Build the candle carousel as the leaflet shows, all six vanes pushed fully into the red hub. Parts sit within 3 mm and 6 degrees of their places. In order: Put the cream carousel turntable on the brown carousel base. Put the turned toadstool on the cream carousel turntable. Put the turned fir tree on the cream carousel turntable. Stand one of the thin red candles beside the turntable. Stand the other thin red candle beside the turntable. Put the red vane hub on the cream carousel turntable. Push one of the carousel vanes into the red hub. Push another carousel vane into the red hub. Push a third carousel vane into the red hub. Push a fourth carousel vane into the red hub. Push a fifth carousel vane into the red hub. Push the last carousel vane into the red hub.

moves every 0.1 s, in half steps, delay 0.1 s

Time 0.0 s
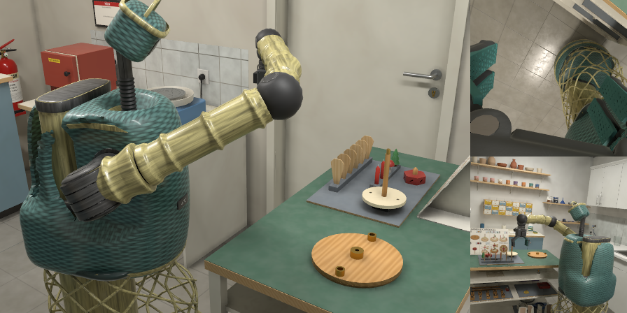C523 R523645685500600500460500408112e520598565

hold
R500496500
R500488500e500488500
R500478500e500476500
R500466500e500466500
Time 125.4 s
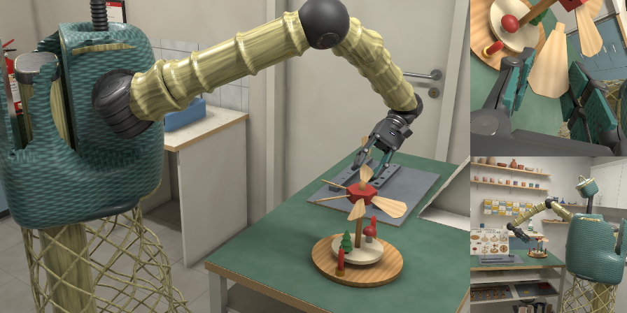C523 R582656581442558443421445525042e542551550

R496500488498500501500e497492508
hold
hold
R496498491498498501500
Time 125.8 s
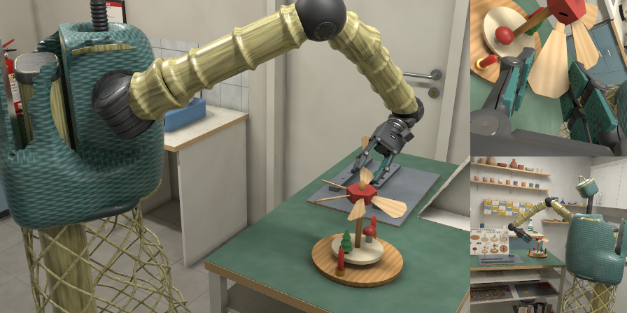C523 R580655575440555442422443526042e541548552

R490496480496496500500
R491498482496496500500
R492498488
R496500493
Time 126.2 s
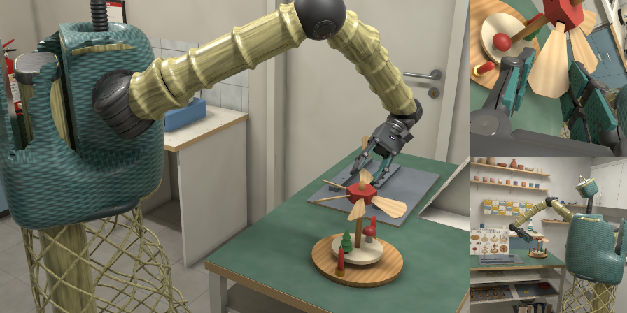C523 R579655572442554439422443525042e540547551

R496500493
R496500493
R496498493
hold
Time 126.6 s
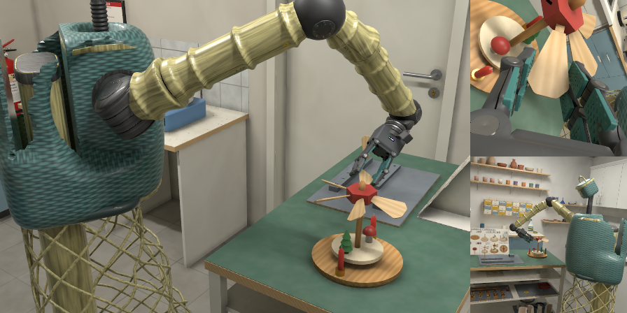C523 R579655571442554439422443525042e539547549

hold
hold
R496498491502498499500
R488496481504496500500
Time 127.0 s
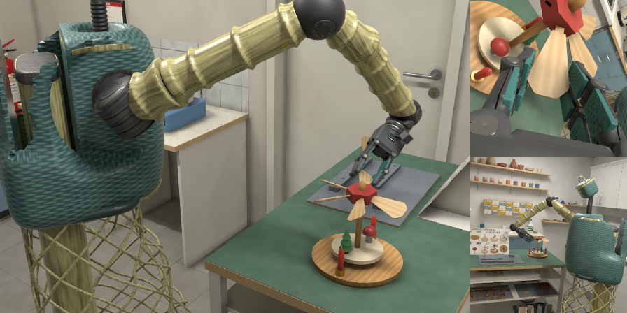C523 R578655570442554439422443525042e539547549

R480496487503484501500
R473498500500470500500
R464500509500458500500
R459498507502452499500
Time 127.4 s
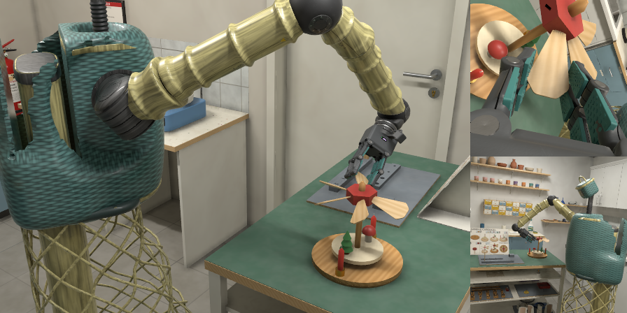C523 R574655568452554431419443512042e537543547

R455498500500450500500
R455500495500450500500
R457500494500450500500
R457500490498450501500
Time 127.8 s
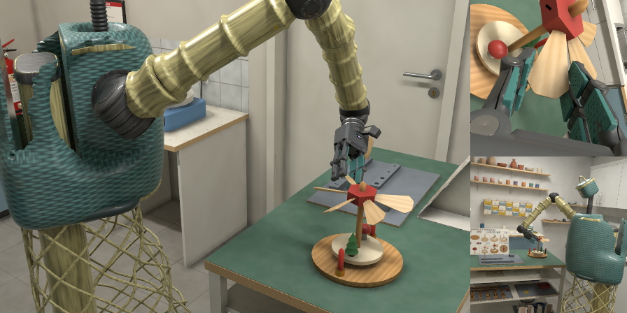C523 R565655568481555418420443480042e532535547

R459502485498450501500
R460502482497450499500
R463502478497452499500
R469502478497456499500
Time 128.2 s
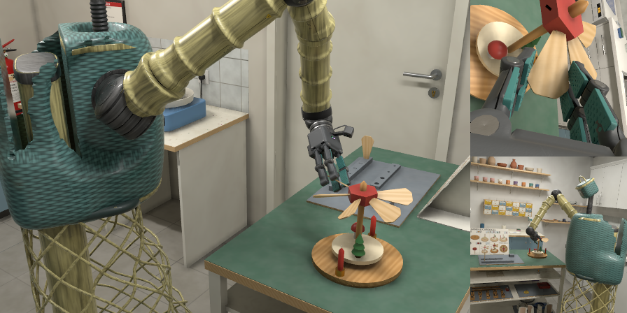C523 R556655565514553416433443453042e527528545

R477502480497466499500
R484502486497478499500
R496502497498496501500
R507500505500510500520
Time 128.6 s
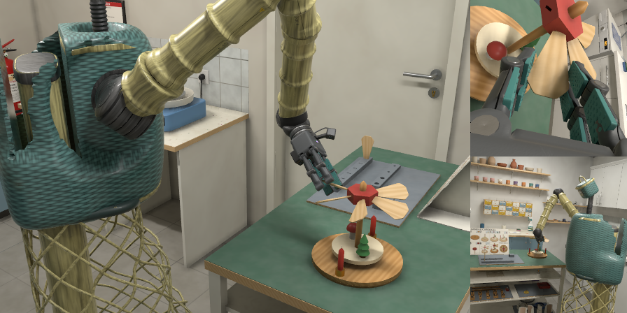C523 R551655561533551421444443440042e523524543

R508500507
R504500503500504500500
hold
hold
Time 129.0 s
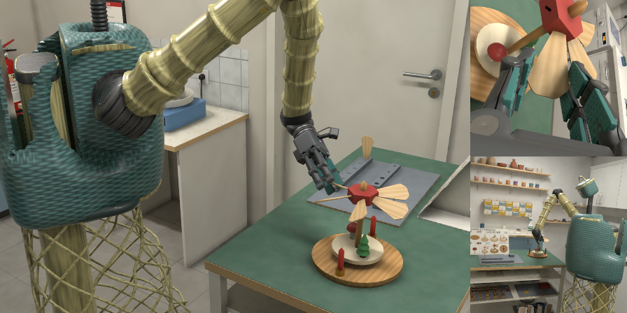C523 R553655562528551419441443443042e523525544

hold
hold
R498500501
hold
hold
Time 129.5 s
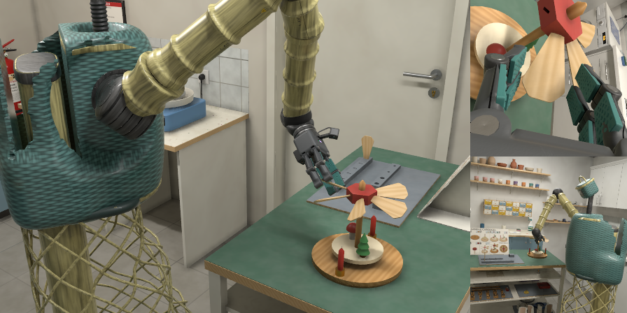C523 R553655562528552419441443443062e523525544

hold
R498488532505502497500
R499478565512504492500
R512482592525510483500e500496509
R527496605537514475500e506508495
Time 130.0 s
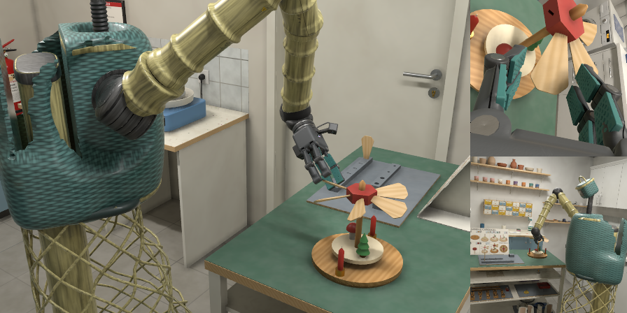C523 R553653568529554421439447441062e523523546

R538506604547518472500e511516490
R546514602551520472500e513520485
R548514601552522474500e514524484
R548516601552524474500e517530485
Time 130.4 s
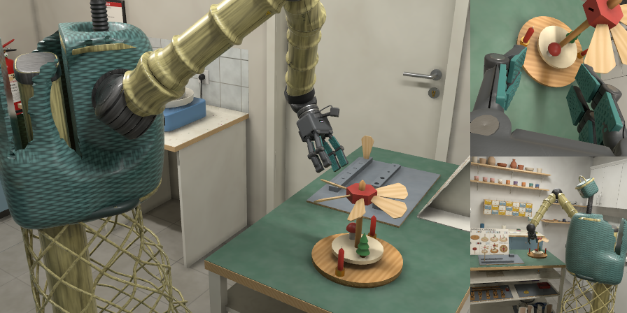C523 R560654590532571437424479439062e525526546

R548514601553526476500
R549514599553526481500
R549514599554526482500
R548514601555528484500
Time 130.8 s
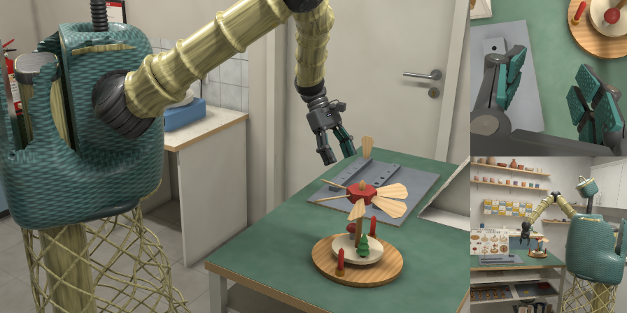C523 R570657612534585460413513453062e529532544

R546514602554528487500
R548516601555528489500
R547514599554530491500
R547514599555530495500
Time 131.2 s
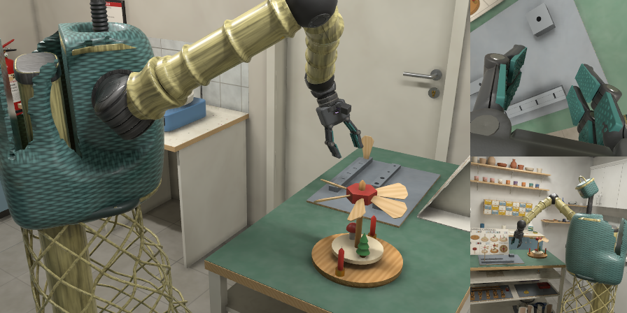C523 R580660634537592486408535482062e535540545

R547514599556530497500
R549514599555530499500e531564496
R547512599555530502500
R547514599556528506500
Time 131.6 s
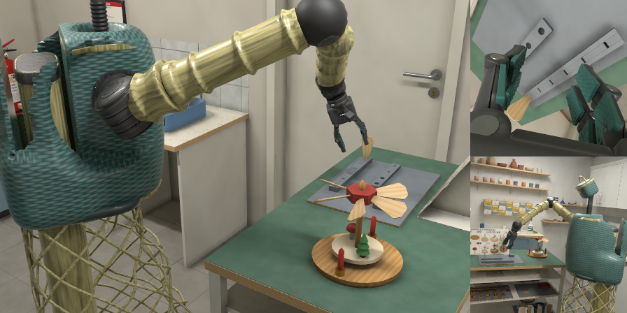C523 R590663655539591513409536518062e541552546

R549514603557528507500
R551516602555526508500
R549522599552524510500
R546528589545520509500
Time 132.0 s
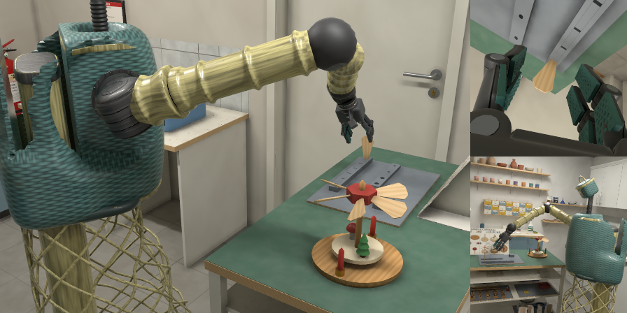C523 R600666677539583539414518548062e548566550

R537530566529512505500
R523528542517506503500
R511514522
R504506504
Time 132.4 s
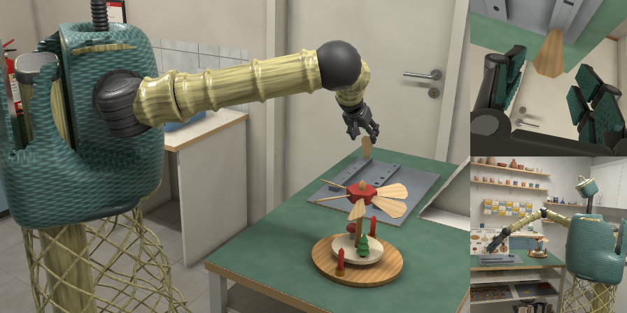C523 R608672692539575553419501559062e552579557

hold
hold
R504514509
R512526519
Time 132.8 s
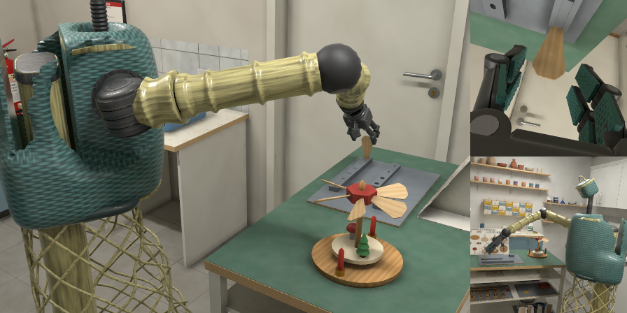C523 R609673692540575554419501559062e552580557

R515532522
R516526519
R511518513
R505514511500500500474
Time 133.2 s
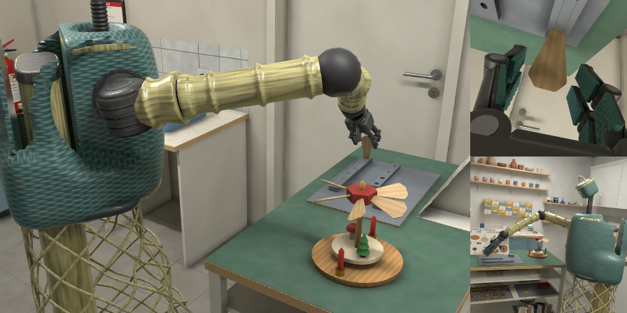C523 R612679696539575554419501559062e554584563

R504510507
hold
hold
R500500500
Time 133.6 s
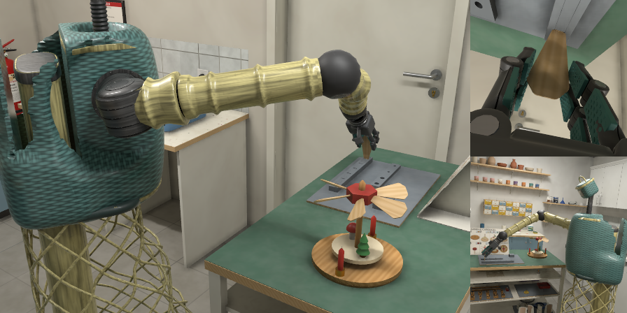C523 R612681698539575554419501559042e554585565

hold
R501500502500500500490
hold
hold
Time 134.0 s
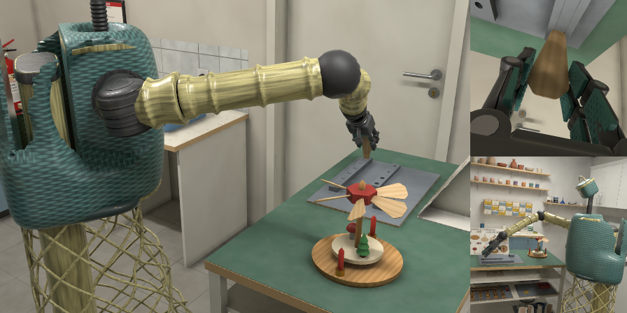C523 R613681698539575553419500559042e554585565

R499472498
R497444490498498501500e494470483
R490438467487496506500e488450475
R483450439477492512500e486450467
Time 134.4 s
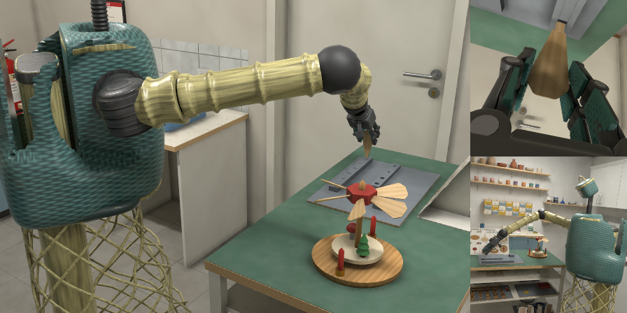C523 R612674696538576553419501558042e553582563

R475464410465488520500e485458456
R469476384456484528500
R464484373454480534500
R465486370452480535500
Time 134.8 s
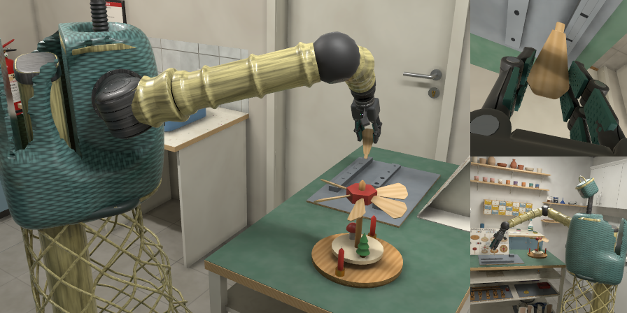C523 R607666675522592534413502550042e550573554

R465486370453478536500
R464486373454478538500
R464484368455478540500
R466484367457478539500
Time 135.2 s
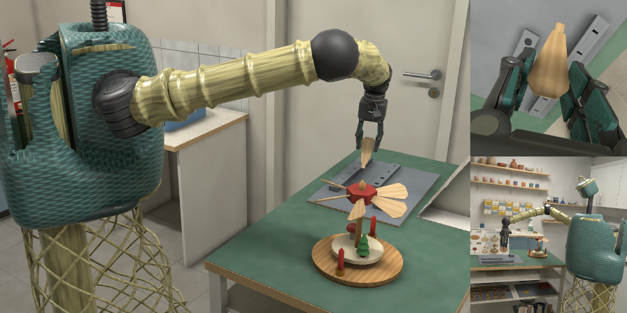C523 R599663647494600504407493536042e548570545

R467486369458480541500
R465484370459480543500
R465482370460480546500
R465482370462482545500
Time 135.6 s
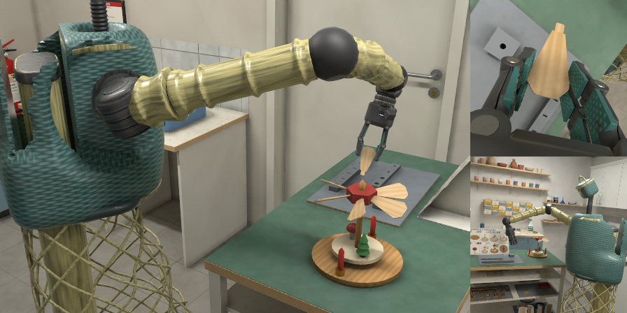C523 R592660619467591474407474526042e546568542

R467484369465482546500e495472512
R466484372467484545500e489440537
R467482383470486539500e485428546
R470484394478490531500e485436541
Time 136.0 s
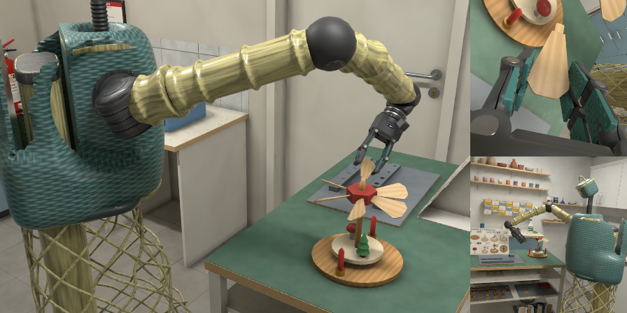C523 R585657592446567450416451524042e545562543

R477490418486494521500e486450531
R484496441492496511500e488462521
R492498470e493478512
R496498493
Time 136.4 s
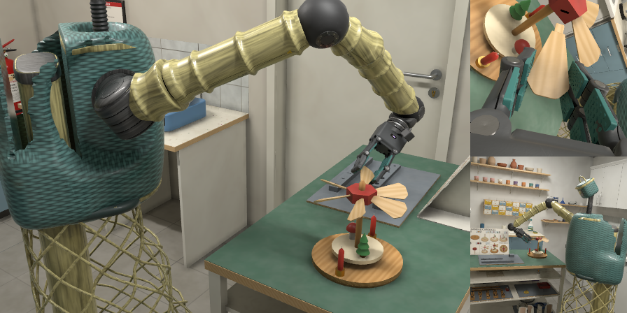C523 R581655576440555442422442526042e541551548

hold
hold
R495500489494496501500e497490513
R489498478489494501500e495482522
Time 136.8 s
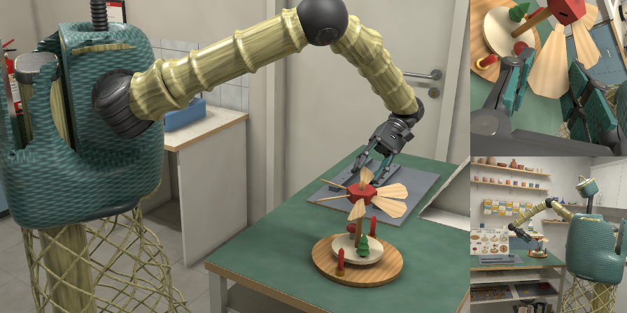C523 R581655575440555441422443526042e541550549

R489498483e493478521
R493498490e495482516
R496500493500498500500e497490508
R498500492
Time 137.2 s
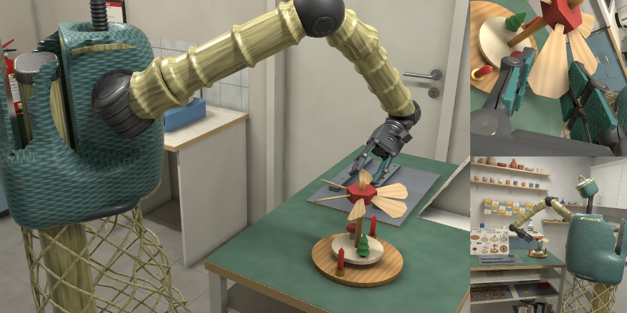C523 R579655572442552438422443526042e540546553

R498500492
R496498493
hold
hold
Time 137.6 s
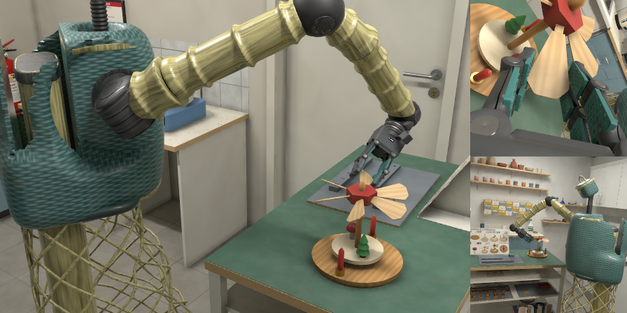C523 R578655570442552437422443526042e540546552

hold
R496498488502502499500
R490496480504500500500
R482496487504488500500
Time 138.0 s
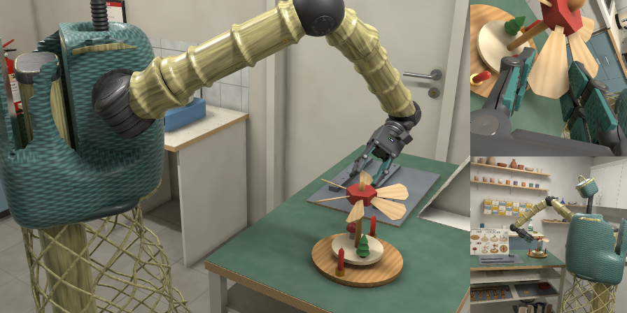C523 R578655569442552438422443526042e539545551

R475498499502472499500
R464500509500460500500
R458498510500452500500
R456498502502450499500
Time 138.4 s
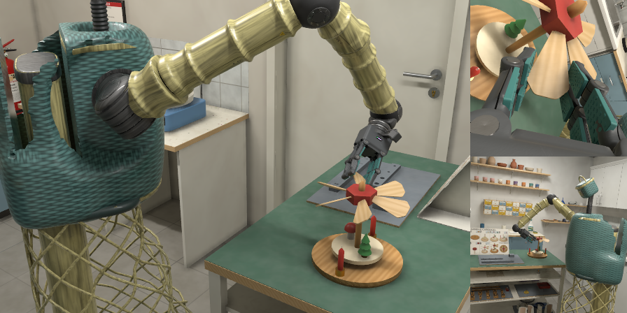C523 R572655568457553427418443507042e536541550

R455498495502450499500
R456500493500450500500
R458500492501450502500
R461500488501452502500
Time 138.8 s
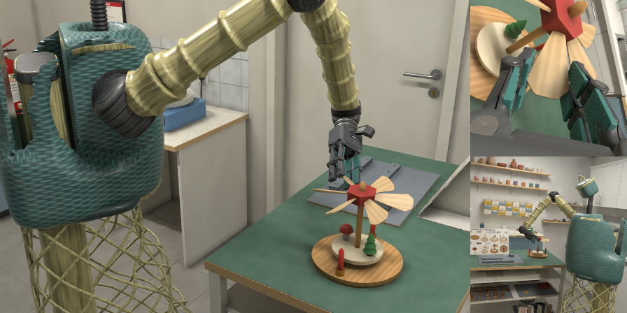C523 R563655567488554416421444475042e531532550

R463500485500456500500
R471500486498466501500
R482500491499476503500
R491500495
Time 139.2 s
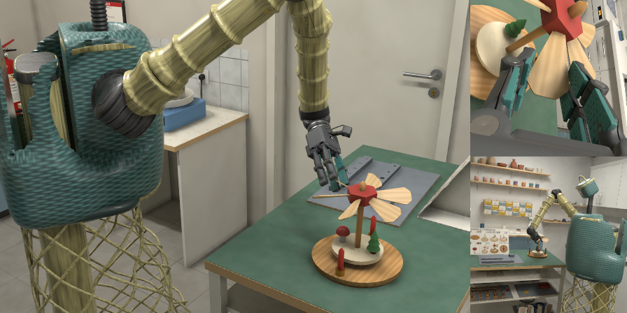C523 R556655564513553416433443453042e525526548

R497500499
R509500505499512498500
R519502511496524497500
R522504514495530498500
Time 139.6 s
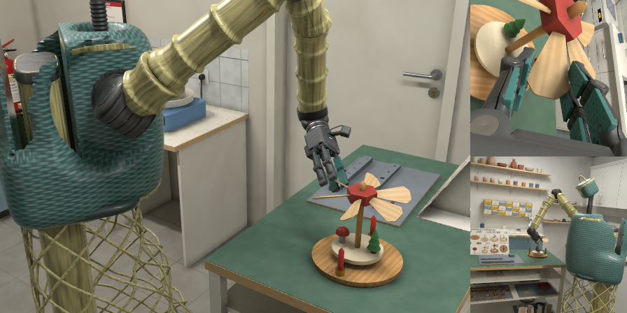C523 R556655565511553416431443455042e525525548

R522504514495528498500
R510502506497512499500
R495500498499494498520
hold
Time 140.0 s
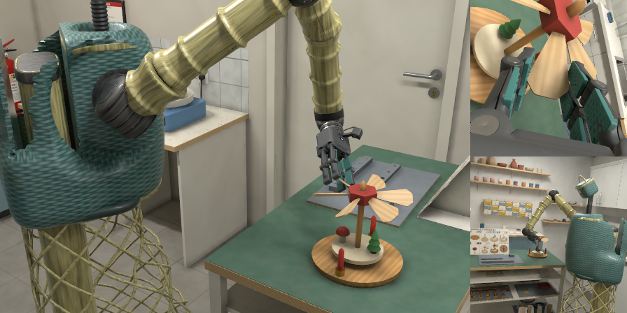C523 R560655566499550413425442468042e529529553

hold
hold
hold
hold
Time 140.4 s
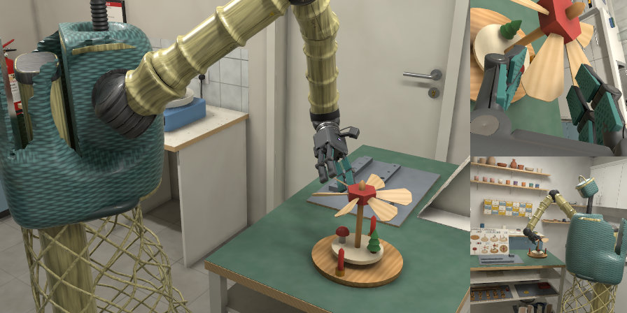C523 R559655566502550413426443465062e529528553

hold
hold
R499488521
R498472541
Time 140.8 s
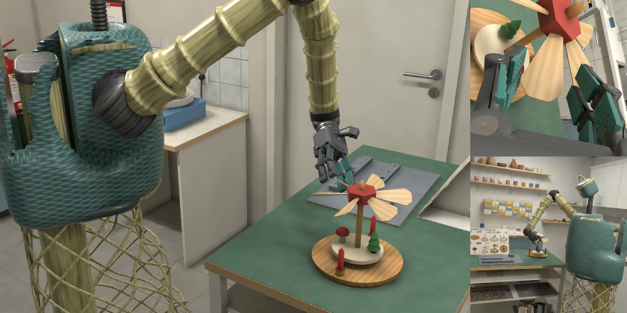C523 R559655566502550413426443465062e529528553

R494456552
R492446551500500500538
R490440543
R489442532
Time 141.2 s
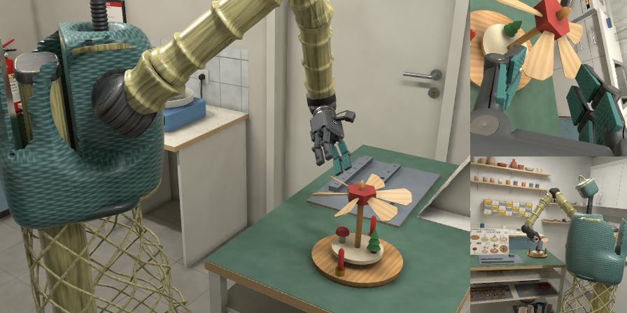C523 R558645577502550413426443465068e526524557

R491454522
R495466516
R497482508
hold
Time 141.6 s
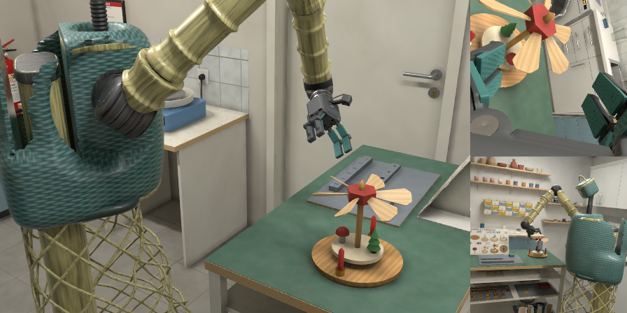C523 R556636581502550414426443465100e521518559

hold
hold
hold
hold
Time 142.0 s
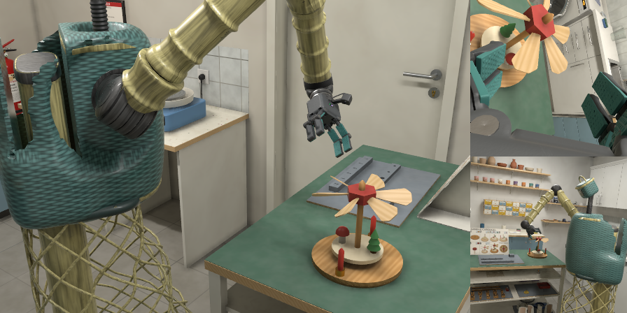C523 R556636581502550414426443465100e521518559

hold
hold
hold
hold
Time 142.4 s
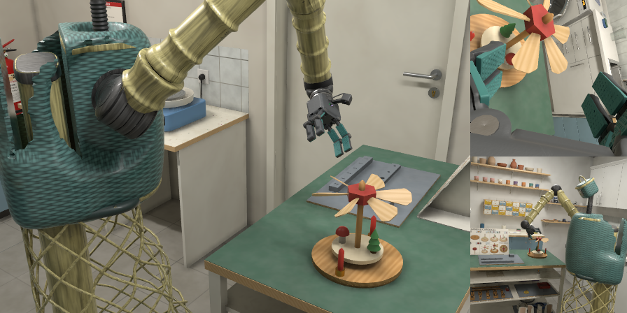C523 R556636581502550413426443465100e521518559

done
